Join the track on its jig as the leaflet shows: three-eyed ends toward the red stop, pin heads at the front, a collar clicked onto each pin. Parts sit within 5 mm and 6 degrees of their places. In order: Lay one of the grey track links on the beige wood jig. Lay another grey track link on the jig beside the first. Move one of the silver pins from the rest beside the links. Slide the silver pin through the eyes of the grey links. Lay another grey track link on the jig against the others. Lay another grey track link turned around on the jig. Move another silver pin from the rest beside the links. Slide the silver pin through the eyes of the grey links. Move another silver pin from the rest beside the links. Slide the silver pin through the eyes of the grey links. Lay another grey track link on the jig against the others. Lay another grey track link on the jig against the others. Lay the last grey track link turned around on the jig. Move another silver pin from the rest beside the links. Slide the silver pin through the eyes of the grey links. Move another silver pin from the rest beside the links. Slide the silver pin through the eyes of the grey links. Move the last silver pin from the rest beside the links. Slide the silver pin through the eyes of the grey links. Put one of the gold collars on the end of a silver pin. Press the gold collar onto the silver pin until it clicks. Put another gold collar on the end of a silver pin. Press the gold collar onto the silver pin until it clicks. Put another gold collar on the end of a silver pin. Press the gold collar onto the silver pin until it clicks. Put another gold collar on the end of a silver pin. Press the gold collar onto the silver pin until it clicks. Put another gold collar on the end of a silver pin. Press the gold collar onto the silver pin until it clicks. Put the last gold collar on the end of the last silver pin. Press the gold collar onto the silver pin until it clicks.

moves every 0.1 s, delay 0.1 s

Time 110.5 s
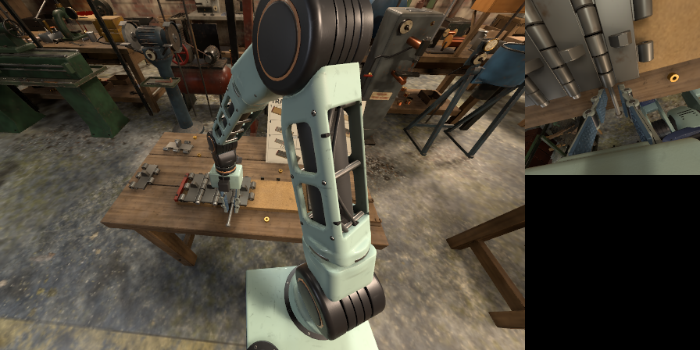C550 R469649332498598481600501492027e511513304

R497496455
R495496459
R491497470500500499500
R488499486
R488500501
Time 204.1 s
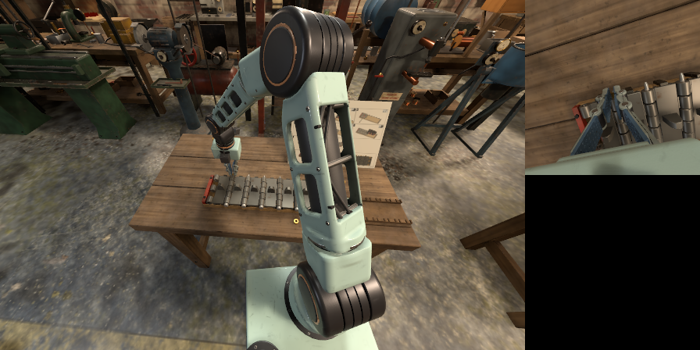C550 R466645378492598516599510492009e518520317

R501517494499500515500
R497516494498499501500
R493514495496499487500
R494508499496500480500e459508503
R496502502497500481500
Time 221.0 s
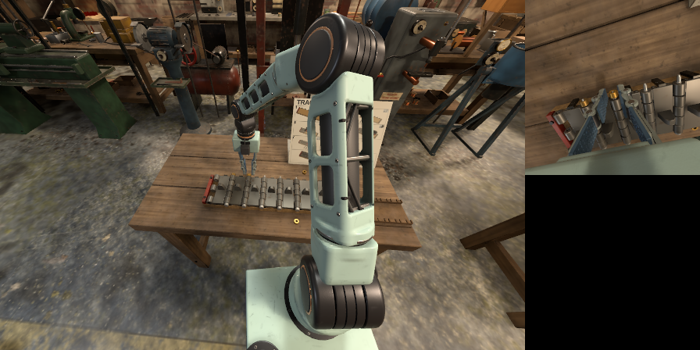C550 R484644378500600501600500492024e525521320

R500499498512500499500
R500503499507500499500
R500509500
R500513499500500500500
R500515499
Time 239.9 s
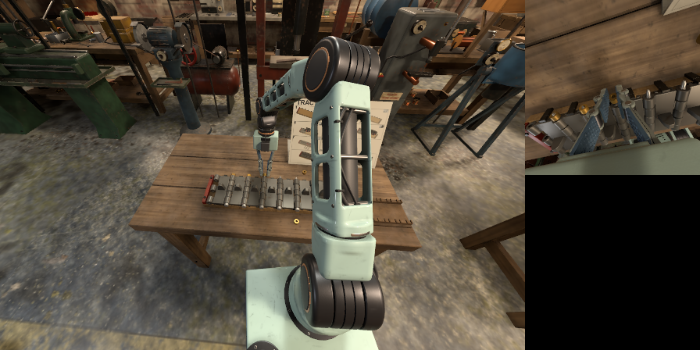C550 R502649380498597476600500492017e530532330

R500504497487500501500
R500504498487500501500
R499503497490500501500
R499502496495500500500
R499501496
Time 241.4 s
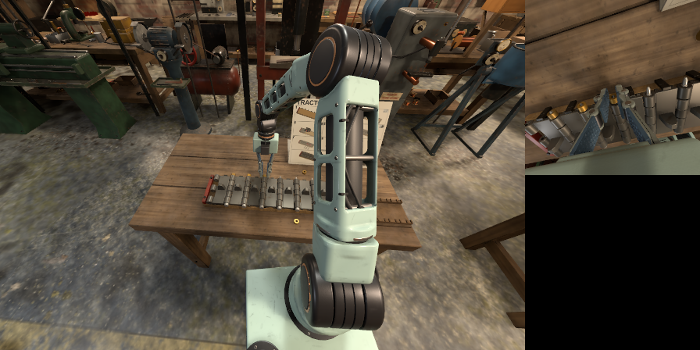C550 R502649378498599483600500492016e530527326

R500500499
R500501498500500500510
R500501499500500500508
R500500500
hold
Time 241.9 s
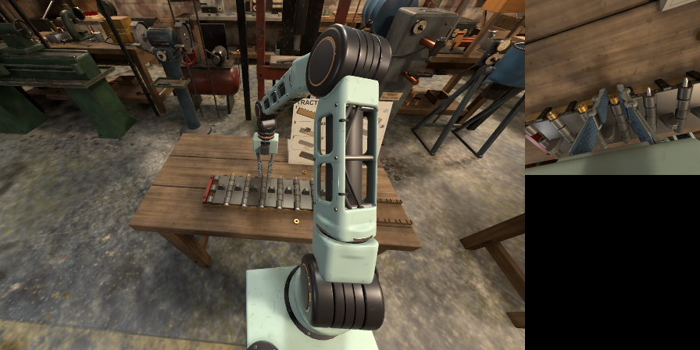C550 R502649378498599483600500492027e530527326

R500498500501500500500
R500492499505500499500
R500485498510500499500
R499486496513500499500
R500492497513500499484
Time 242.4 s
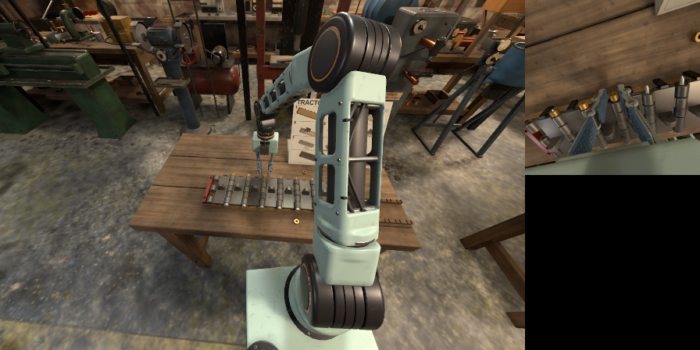C550 R502645377499600494600500492025e529519317

R500496498513500499500
R500499498512500499500
R500504498
R500509499502500500500
R500512500
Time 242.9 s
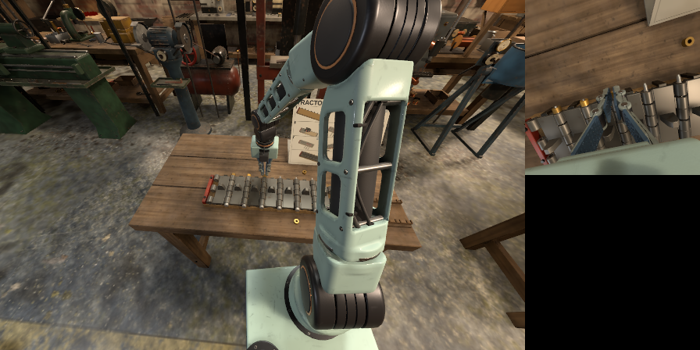C550 R501645376501599513600500492007e526514310

R500514499
R500515499
hold
hold
R501516497499499508500
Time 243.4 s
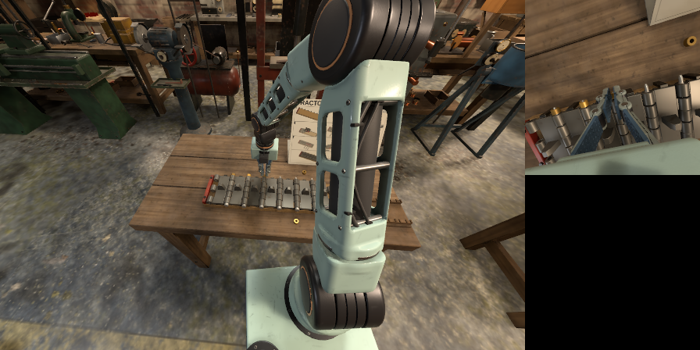C550 R501645377501599514600501492008e526514311

R503517495500499516500
R503518495501500519500e548508507
R501518495500500518500e554514509
R499518495499500518500
R498517495500499516500
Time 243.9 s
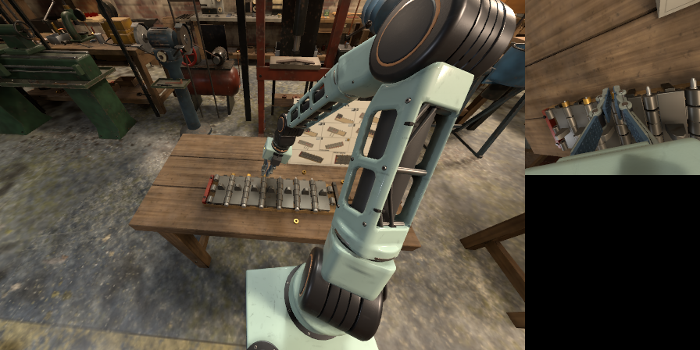C550 R503646376468593516594534493008e552518311

R494516495499499502500
R490515495497500488500
R489514495497500481500
R490515495497500480500
R492516494497500480500
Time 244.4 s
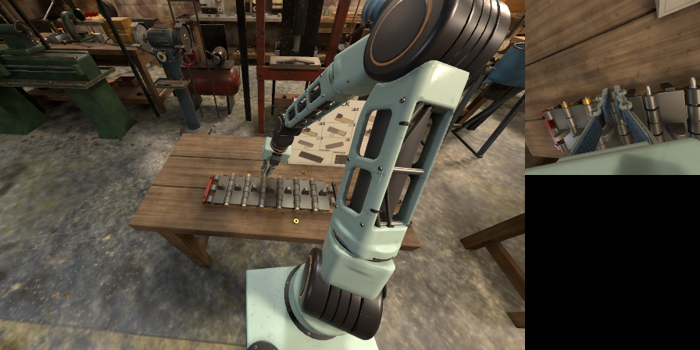C550 R502645376484597516598517492009e537514310

R493516494497500481500
R494516494496500481500
R496517494496500481500
R497517494497500481500
R499517494497500481500
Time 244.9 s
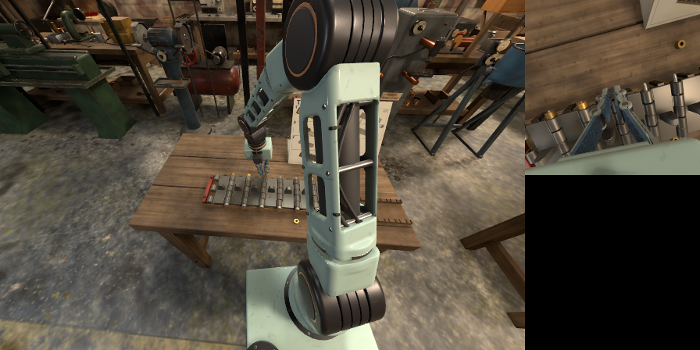C550 R500645376521597513598480492009e514517312

R500517494497501482500
R502516494497501484500
R506515494498500498500
R509514493499500512500
R510514493500500519500
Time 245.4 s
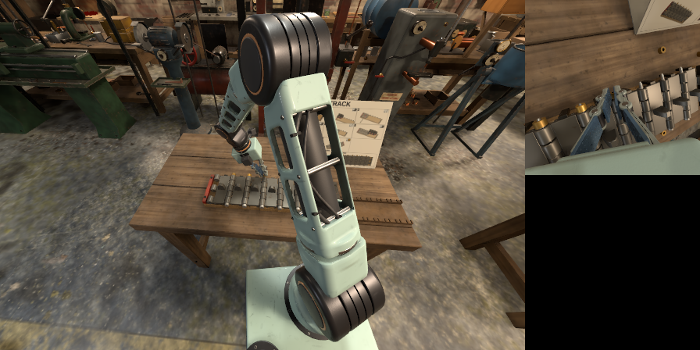C550 R499646376532594512595469492009e508519313

R509515493499501519500
R507516493499501519497
R506516493499500518500
R505517493499500518500
R504517493499500518500
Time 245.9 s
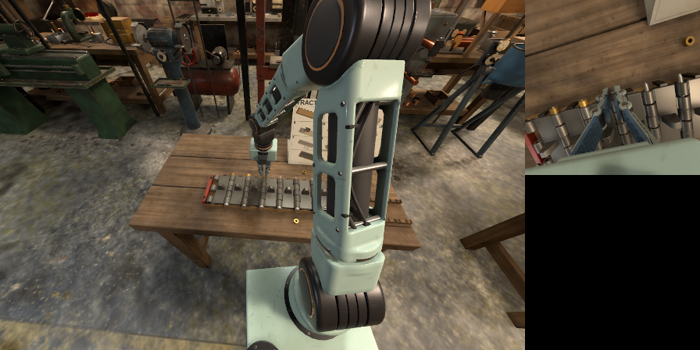C550 R501645376495599515600506492008e528513309

R502518493499500518500
R500517493499499515500
R496516493498499502500
R493515494496500487500
R493509497496500480500
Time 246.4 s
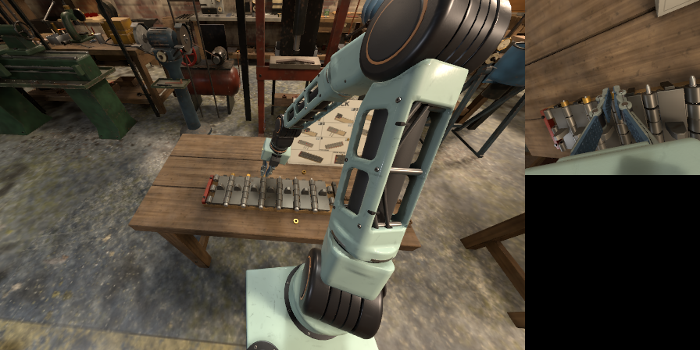C550 R502645376484597516598518492008e536514309

R496503500496500481500e461502504
R498501501498500489500e481503504
R499501501500500497518
R500501501
hold
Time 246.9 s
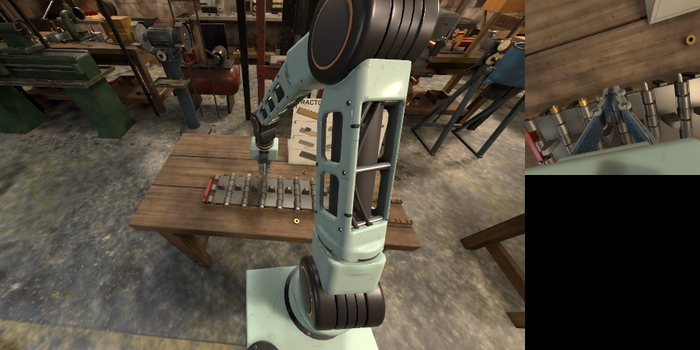C550 R501645375501599513600500492013e526514309

hold
hold
hold
hold
R500503500
R500506500
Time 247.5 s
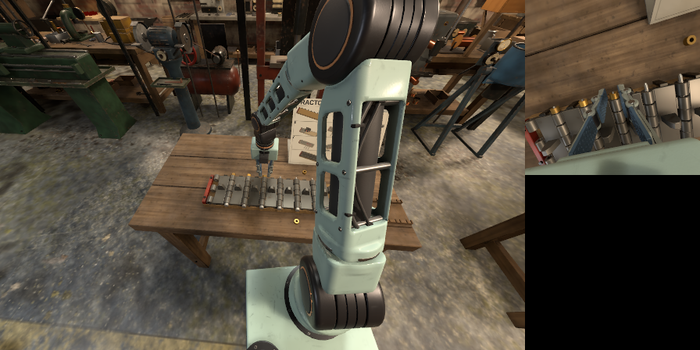C550 R501645375501599513600500492025e526514309

R500506500
R500504500
hold
hold
R500501500500500500475
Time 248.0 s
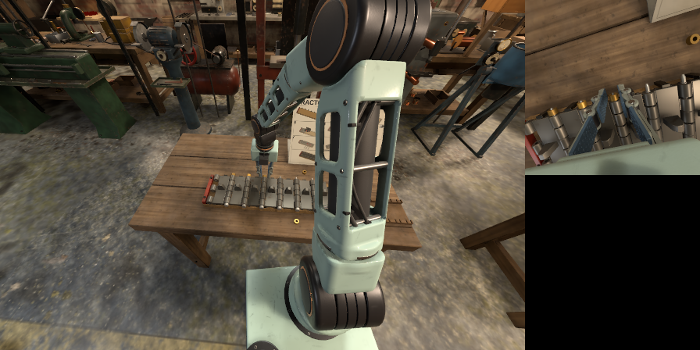C550 R501647375501599513600500492025e525515310

hold
hold
hold
hold
hold
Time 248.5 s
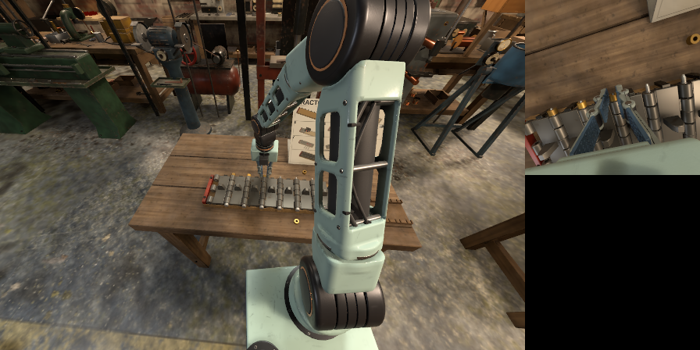C550 R501647375501599513600500492017e525515311

hold
R500500501
R500500503
R501500504
R501500505
hold
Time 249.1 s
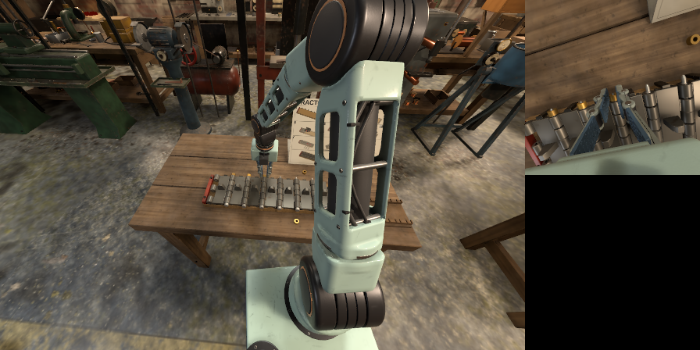C550 R501647376501599513600500492017e526515311

hold
R500500503
R500500502501500500510
R500500502501500500508
R500500501
hold
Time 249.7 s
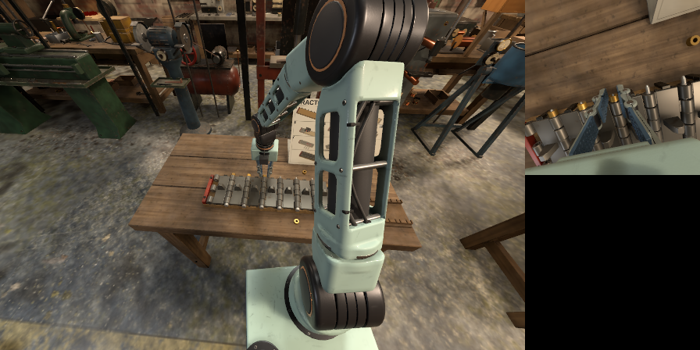C550 R501647376501599513600500492025e526515311

R500498500500500500509
R503487502501502500500
R506476504502505499500
R511478505504511499500
R515486506506515499500
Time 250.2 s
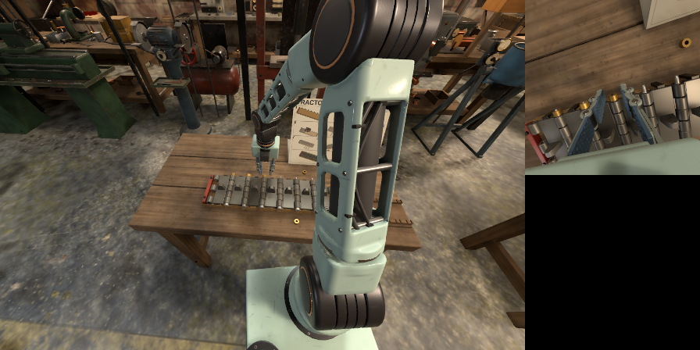C550 R503640377502599515599500486034e526512306

R518493505507517498500
R518497504507518497500
R517499505507518497500
R518499505507517496500
R519498504507517496500
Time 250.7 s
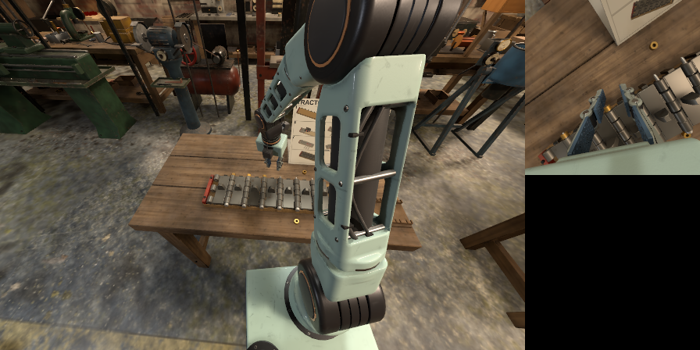C550 R513637380513596526589500455034e521510301

R518498504506517496500
R517499504506517495500
R518500504506518494500
R518499504505518494500
R518499504505517494500
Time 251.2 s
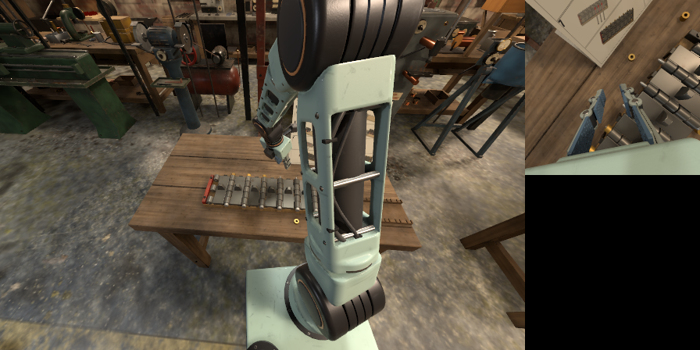C550 R523637382530591529569500428034e513511302

R518498504505517494500
R518499504504517493500
R518499504503517493500
R518499504503518493500
R517499504503517493500
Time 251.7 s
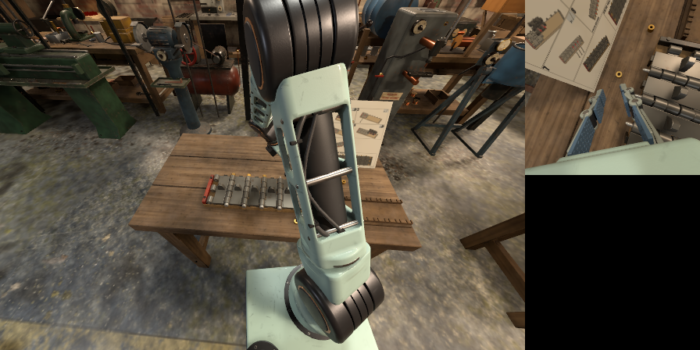C550 R533636384549584522542500409034e505517307

R518499503503517492500
R518500503502517492500
R517500503501517493500
R518501503501517493500
R516503503501515493500
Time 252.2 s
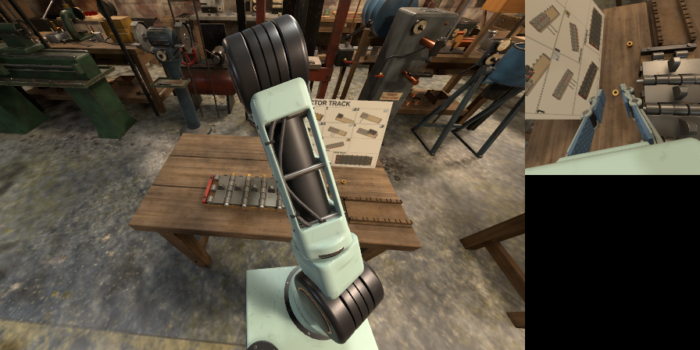C550 R543636386565576506509500400034e499526317

R512505503500512494500
R509506502500508496500
R505504500500504498500
hold
hold
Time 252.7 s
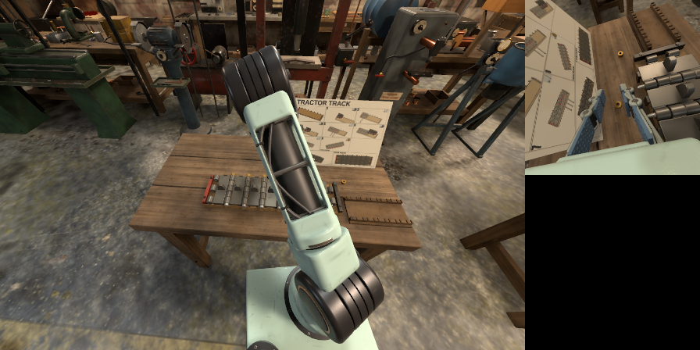C550 R548638387571570495492500400034e497533323

R499507500500500496500
R499514501500500492500
R498519501499500488500e481529513
R499521500499500486500
R499522500499500486500
